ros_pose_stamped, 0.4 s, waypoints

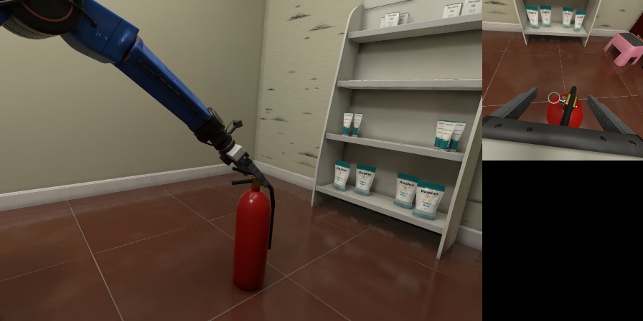R 112 1045 429, 15 69 -70, 98 -21 0, 128. Camera 784 392 710, -74 63 -23, 64 77 6
pose: {position: {x: 0.1117, y: 1.0447, z: 0.4295}, orientation: {x: -0.719, y: -0.580, z: -0.298, w: 0.242}}
gripper: {position: 0.1280}

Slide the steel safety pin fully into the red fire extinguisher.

pose: {position: {x: 0.1055, y: 1.0194, z: 0.4838}, orientation: {x: -0.717, y: -0.581, z: -0.296, w: 0.247}}
